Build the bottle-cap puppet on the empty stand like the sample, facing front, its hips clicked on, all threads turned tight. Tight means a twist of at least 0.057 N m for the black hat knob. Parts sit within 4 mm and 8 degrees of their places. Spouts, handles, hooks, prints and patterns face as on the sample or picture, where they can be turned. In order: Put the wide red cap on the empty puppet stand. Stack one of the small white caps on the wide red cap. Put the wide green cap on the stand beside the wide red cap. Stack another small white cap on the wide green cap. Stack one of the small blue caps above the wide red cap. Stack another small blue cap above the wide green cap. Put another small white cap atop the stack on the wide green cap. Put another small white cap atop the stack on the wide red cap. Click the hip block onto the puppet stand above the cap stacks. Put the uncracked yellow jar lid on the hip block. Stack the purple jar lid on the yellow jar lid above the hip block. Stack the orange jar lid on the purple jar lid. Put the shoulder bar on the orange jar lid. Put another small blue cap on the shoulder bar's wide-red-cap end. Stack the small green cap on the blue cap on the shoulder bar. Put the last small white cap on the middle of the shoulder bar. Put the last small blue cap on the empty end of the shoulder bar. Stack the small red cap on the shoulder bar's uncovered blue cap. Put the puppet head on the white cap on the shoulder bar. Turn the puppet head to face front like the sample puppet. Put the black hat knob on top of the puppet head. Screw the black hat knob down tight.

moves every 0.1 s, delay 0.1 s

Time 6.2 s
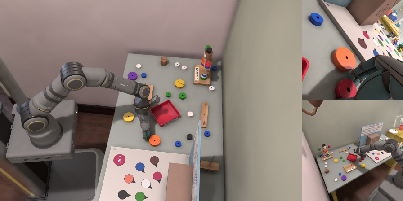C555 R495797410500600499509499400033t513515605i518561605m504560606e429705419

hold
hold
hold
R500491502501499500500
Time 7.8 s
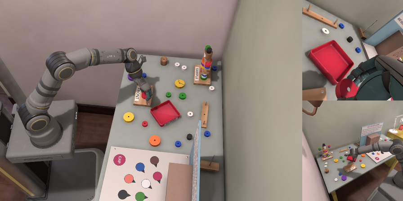C555 R494774451501600501561500421032t513516605i517561606m503560605e417697426

R499483551501479499500
R498493541501484500500
R499503527501489500500
R500506514500494500500
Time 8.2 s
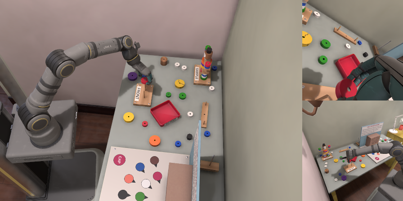C555 R493770468501600501578500437032t513516605i517561606m503560605e416699429

hold
R500501500
hold
hold
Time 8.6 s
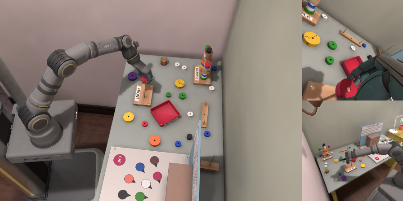C555 R493771471501600501580500440032t513516605i517561606m503560605e417700431

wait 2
R501509499502500499500
R501518498503500497500
R501524498503500497500
R500523498
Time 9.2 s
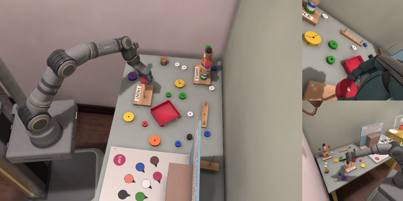C555 R493774470502600503580500440032t513516605i517561606m503560605e417700431

R500520499501500499500
R500519499
R501524499
R501531499
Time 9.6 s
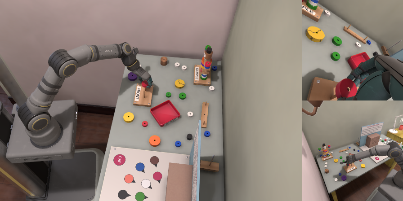C555 R493781470504600504580499440032t513516605i517561606m503560605e418701432

R500531499
R500525499t501506499i500496499m500498500
R500514499t500502500i500499500m500499500
Rt500499500i500501500m500501500
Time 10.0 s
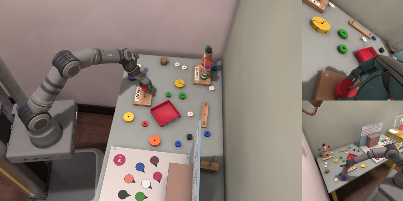C555 R493792470504600504580499440032t513516605i517561606m503560605e420705435

R500501499t500499500i500501500
Rt500498500i500502500m500502500
Rt500498500i500503500m500503500
Rt500495500i500506500m500506500
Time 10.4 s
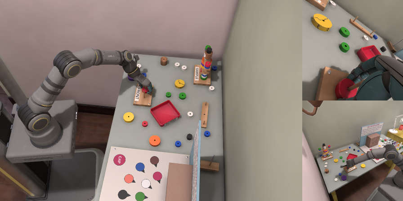C555 R493793470504600504580499440035t513514605i518562606m503561605e420706435

Ri500506500m500506500
Rt500497500
Ri500501500
hold
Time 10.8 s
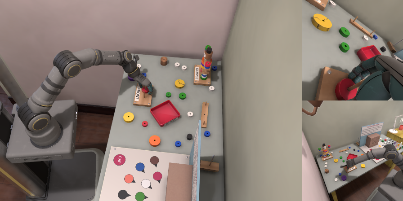C555 R493793470504600504580499440046t512510605i518569606m503568605e420706435

hold
R502491503500499500500t500501500e502499496
R504483509500497500500t500503500i500497500m500497500
R512481525499492500500i500498500m500499500
R517486542499487501500t501508499i500495499m500497499
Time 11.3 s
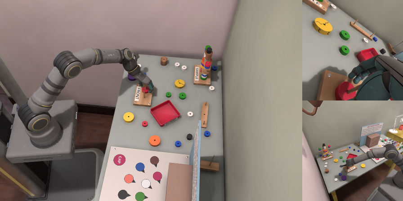C555 R494790472504600504581499442043t512511605i518567606m503567605e421706434

R516492558498482502500t500501500i500499500m500499500
R508494564499479502500t500505499i500496499m500497499
R494494565499477501500t500498500i500501500m500499500
R481494562499477500500
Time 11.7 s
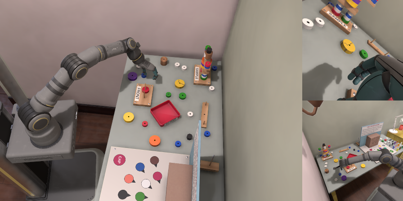C555 R499787491501600502592500460036t513516604i518564605m503565605e424715440

R468494556498478500500
R461496547498480500500t500499500
R465503534499485500500
R476509521500490500500
